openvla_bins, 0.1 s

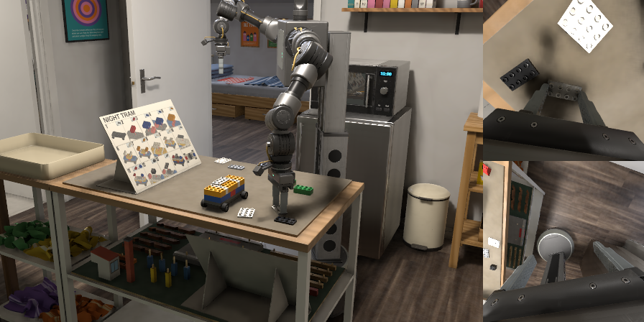R -101 -452 2452, 0 96 29, -3 -29 96, 110. L 124 145 1606, 0 96 29, -28 -28 92, 57. Base. Camera 637, 0 -96 -29

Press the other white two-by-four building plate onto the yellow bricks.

128 128 128 128 128 128 255 125 119 127 128 132 129 108 128 128 128
